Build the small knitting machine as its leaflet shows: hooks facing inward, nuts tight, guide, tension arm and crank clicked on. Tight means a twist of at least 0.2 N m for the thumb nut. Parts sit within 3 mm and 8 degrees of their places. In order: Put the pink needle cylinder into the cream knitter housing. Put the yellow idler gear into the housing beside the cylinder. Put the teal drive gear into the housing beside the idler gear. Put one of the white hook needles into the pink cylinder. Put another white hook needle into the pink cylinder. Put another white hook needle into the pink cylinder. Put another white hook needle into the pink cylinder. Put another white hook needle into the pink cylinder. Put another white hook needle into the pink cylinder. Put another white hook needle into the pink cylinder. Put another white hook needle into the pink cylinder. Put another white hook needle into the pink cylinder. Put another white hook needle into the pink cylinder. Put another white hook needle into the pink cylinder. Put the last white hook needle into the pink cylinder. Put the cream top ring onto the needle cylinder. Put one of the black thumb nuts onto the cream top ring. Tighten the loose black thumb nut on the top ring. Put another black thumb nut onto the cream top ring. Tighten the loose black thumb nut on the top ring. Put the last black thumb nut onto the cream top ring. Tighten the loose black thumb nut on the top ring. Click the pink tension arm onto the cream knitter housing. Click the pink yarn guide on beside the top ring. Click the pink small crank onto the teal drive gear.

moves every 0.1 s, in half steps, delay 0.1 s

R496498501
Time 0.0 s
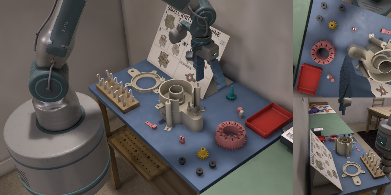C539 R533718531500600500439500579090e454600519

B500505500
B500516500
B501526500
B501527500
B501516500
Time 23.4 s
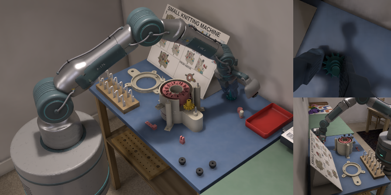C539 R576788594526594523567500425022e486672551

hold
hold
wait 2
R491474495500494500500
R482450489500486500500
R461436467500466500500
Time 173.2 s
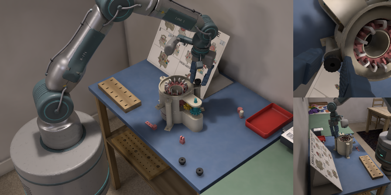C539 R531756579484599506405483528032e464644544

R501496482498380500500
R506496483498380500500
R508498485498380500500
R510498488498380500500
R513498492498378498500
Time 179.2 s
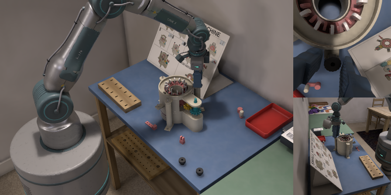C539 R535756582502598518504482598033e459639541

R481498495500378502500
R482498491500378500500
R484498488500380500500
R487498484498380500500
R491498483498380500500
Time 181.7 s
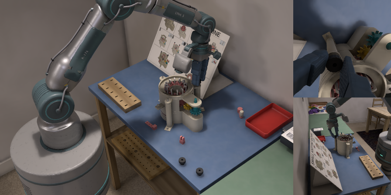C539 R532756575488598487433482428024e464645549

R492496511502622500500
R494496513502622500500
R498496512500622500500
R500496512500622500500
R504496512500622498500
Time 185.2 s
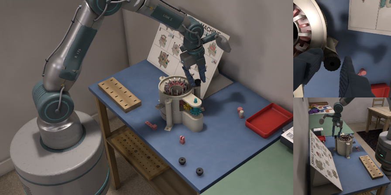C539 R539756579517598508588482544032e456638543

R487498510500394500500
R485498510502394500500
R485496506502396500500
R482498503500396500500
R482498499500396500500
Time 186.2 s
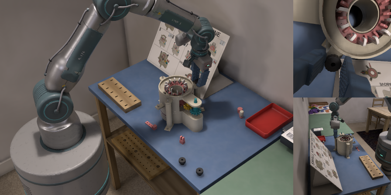C539 R533756581493598516454482587025e462641542

R504496501500564500500
R509496503498590500500
R510496500498608500500
R512496498500616500500
R511496494500616498500
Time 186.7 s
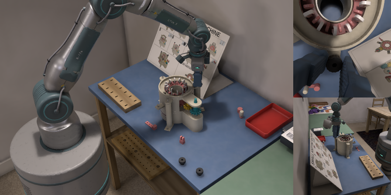C539 R536756581504598518523481596024e459639541

R509496493500612498500
R509496491500608500500
R506496489500606500500
R504496487500608500500
R500496488500594500500
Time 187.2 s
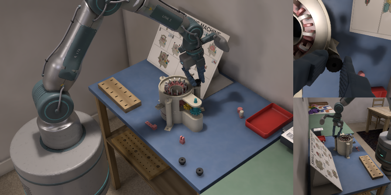C539 R538756579518598506593481532024e455637543

R499496492500570498500
R499496494500542498500
hold
R500496498500506500500
hold
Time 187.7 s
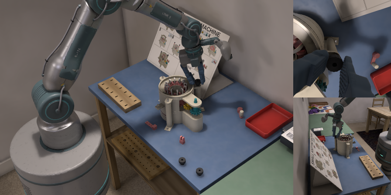C539 R538756577519598498598481490024e455638545

R500496500500502500510
R500496500500502500507
hold
hold
hold
hold
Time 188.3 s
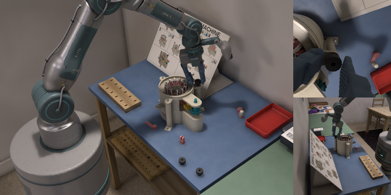C539 R539756577519598498598481489031e455638545

R497472494500496500500
R496450486500486500505
R491456457500456500500
R489480429500426500500
R487498413500412500500
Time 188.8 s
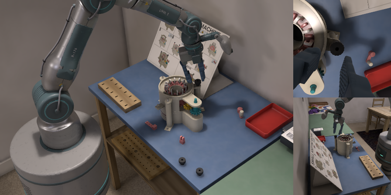C539 R538749573519598500598481504036e451634541

R485504413500410500500
R485508415500410502500
R486508417500410500500
R483514414500408500500
R482524410498404500500
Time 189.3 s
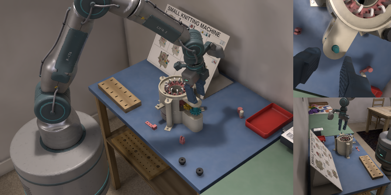C539 R534751548512598515558481579036e450631528

R482538408498402500500
R482548404498400500500
R481554402498398500500
R481556400498396500500
R479556400498396500500
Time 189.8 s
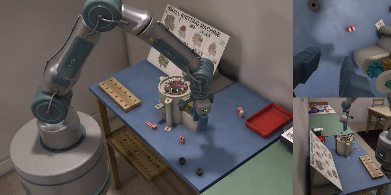C539 R530763523496598518473482594036e459636517

R481554398498398500500
R481552400498400500500
R483552403496404501500
R485548415496414499500
R489540437496436499500
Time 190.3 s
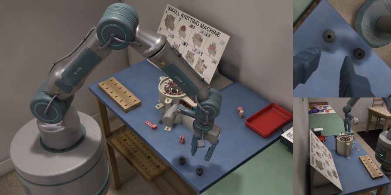C539 R525778497484598508409482537036e469645506

R492528461496460501500
R498512484498480500500
R497502496
R498496500498500498500
hold
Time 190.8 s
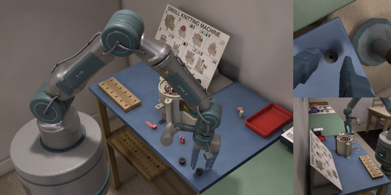C539 R524783490482598503402482512036e473649503

hold
R498520502
R496542503
R500540502
R502520500
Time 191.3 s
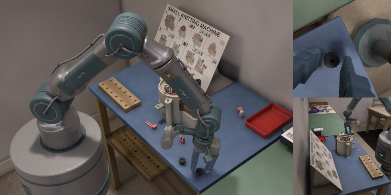C539 R524789490482598502402482512036e475651503

hold
R498500500
R498498500500500500464
hold
hold
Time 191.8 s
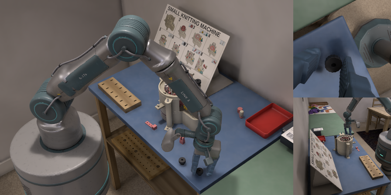C539 R524791490482598502402482512036e477653502

hold
hold
hold
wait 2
R495476507500494500500
R492454517500482500500
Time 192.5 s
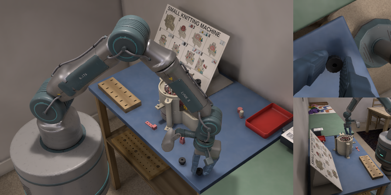C539 R524791490482598502402482512024e477653502

R484442541500458500500
R473442565500434500500
R468442582498418500500
R467440588498410500500
R467438590500408502500
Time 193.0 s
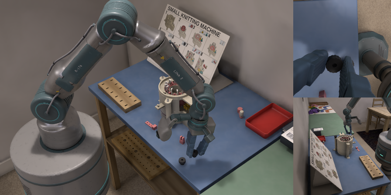C539 R520778503484598494407483468024e467643513

R467438590502408502500
R467440590502408502500
R467440590500408502500
R469438592500408500500
R469440592502408500500
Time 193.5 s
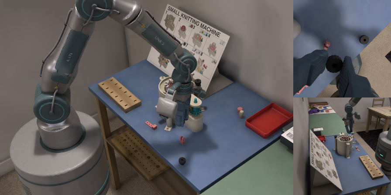C539 R512762527494598482464481409024e450631527

R469446588502412502500
R474456581502420502500
R479480564502438500500
R486502543502458500500
R493508521502480502500
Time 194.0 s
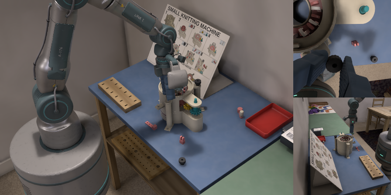C539 R506750549507598482536481409024e434625532

hold
hold
hold
R498498498500500498500
hold
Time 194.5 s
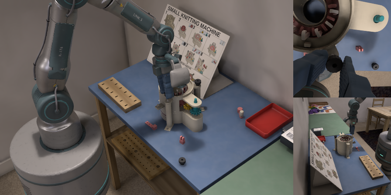C539 R505752551508598484544482412024e434625533

R496502501
R496510501
R498516500500500498500
R498516500
R498512500
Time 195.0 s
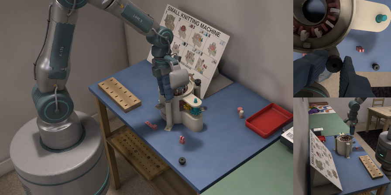C539 R505753551509598484544482412024e435625534

hold
hold
R494500499502532500500
R490500498502568500500
R486500498502596500500
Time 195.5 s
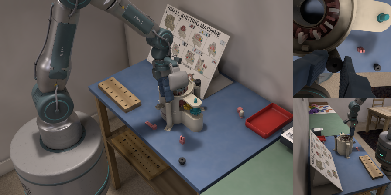C539 R505756551508598483537481409024e436626534

R484500500502612500500
R482500503502620500500
R483500507502622500500
R485500510502622500500
R488500512502622500500
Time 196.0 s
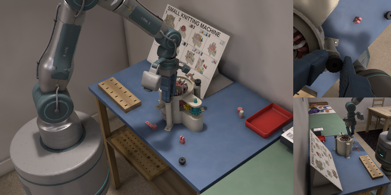C539 R501756552491598485443482420024e441628535

R492500513502622500500
R494500515502622500500
R498500514502622500500
R500500514502622500500
R504500514502622498500
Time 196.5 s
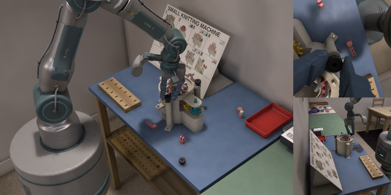C539 R500756555483598502403482515024e443628532

R508500511500622500500
R509500509500622500500
R511500506500622498500
R512500502502622498500
R512500500502620498500
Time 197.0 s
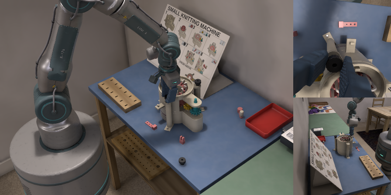C539 R502756558495598517471482594024e439626529

R512500496500616500500
R511500494502612500500
R509500491502606498500
R506500489500600498500
R504500489500598498500
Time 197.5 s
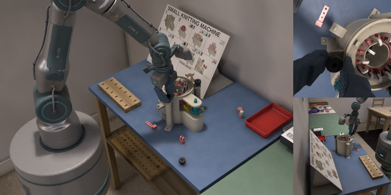C539 R506756557513598513567482571024e434624529

R502500488502598498500
R500500488502596498500
R498500486502598498500
R496500486500600498500
R494500487500596498500
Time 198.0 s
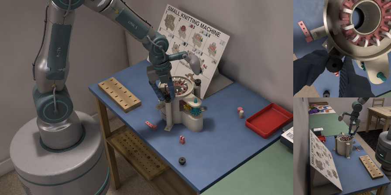C539 R507756554518598499598482491024e432624531

R492500489500588498500
R493500491500566498500
R495500495500534500500
hold
hold
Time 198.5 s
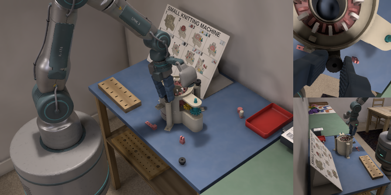C539 R506756552514598489572482433024e434625533

R499498496498498500510
R503498495498494500508
R506498499498466500500
R507496505500436500500
R504494512500414500500
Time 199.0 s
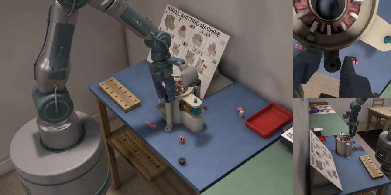C539 R507756552515598489578481440032e435625533

R502496514500404500500
R500498514500402498500
R498498514500402498500
R494496513500402500500
R492498513500402502500
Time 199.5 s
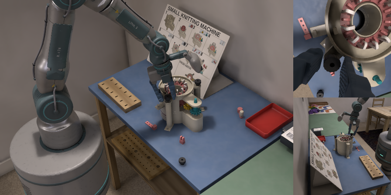C539 R508756555519598503596481518032e433624530

R490498512502402500500
R487498510502400500500
R485498508500394500500
R483498507500388500500
R482498503500384502500
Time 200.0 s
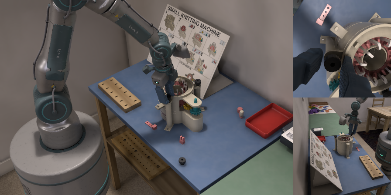C539 R505755558509598516544482588032e435625529

R480496499500380502500
R481498497500378500500
R481498493498378500500
R484498488498380500500
R486498486498380502500
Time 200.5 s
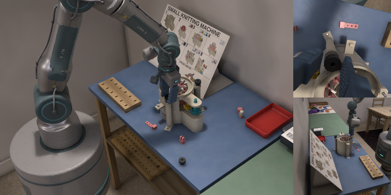C539 R501755558491599515441483579032e440627530

R489498481498380502500
R493498481498380500500
R497498482498380500500
R502498484498380500500
R506498483498380500500
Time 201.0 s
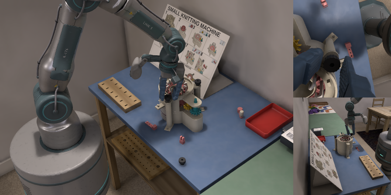C539 R499756554483599497403483483032e442628533

R508498487498380500500
R512498488498380500500
R515498492500378500500
R516498496500380500500
R514496500500388498500
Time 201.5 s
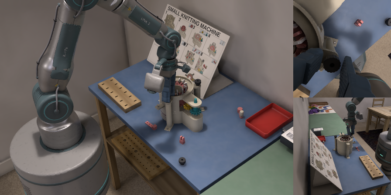C539 R502756550495598483473482405032e440628535

R510496502500404498500
R507496503500432498485
R501498504500466498500
R497498505500506498500
R494498499500546500500
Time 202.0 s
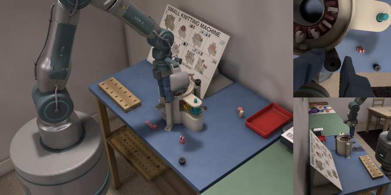C539 R505756551509598484544482412026e436626534

R490498498500578500500
R486498498500604500500
R484498500502618500500
R484498502502622500490
R487498506500622500500
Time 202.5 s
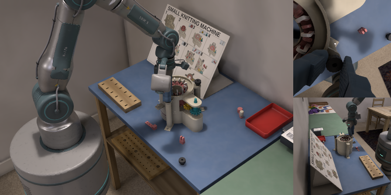C539 R503756551498598482485482403024e440628535

R487498508500622500500
R489498510500622500500
R494498511500622500500
R496498513500624498500
R498498512500624498500
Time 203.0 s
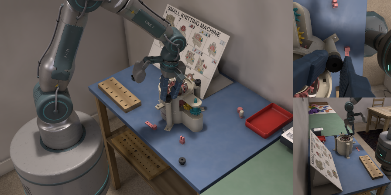C539 R500756554483598494406482470024e444629533

R502498512502622500500
R504498512502622500500
R507498509502622500500
R509498507500622500500
R511498504500622498500
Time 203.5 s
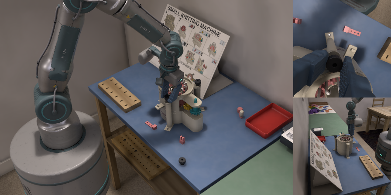C539 R501756557488598513432482571024e441627530

R512498502500624498500
R512498498500620500500
R512498496502616500500
R509498495500610498500
R507498493500604498500
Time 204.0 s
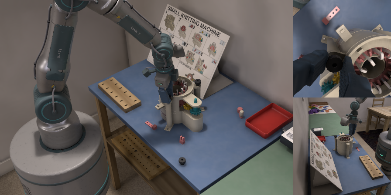C539 R505756558508598516543482588024e435625529

R507496491502598498500
R504498489502596500500
R502496490502598500500
R500496488502598498500
R498496488502600498500
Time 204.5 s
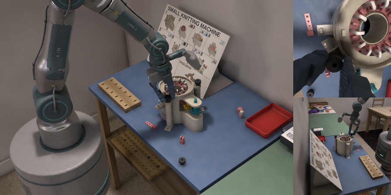C539 R507756556518598505594482528024e432624530

R496498488502600498500
R494498489500594498500
R495496491500582498500
R495496495500554498500
R497496496500522498500
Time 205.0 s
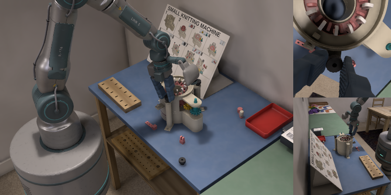C539 R506756552515598489578482440024e434625533

hold
hold
R502496498500500498510
R505496495500494498508
R508496499500468498500
R507496505500438498500
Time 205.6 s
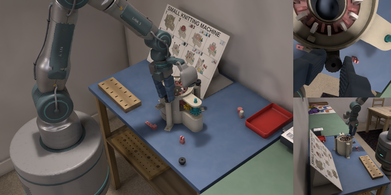C539 R507756552514598488574482436032e435625533

R502498512500414500500
R500498514500404500500
R500498514500402500500
R498498512500402500500
R494498513500402500500
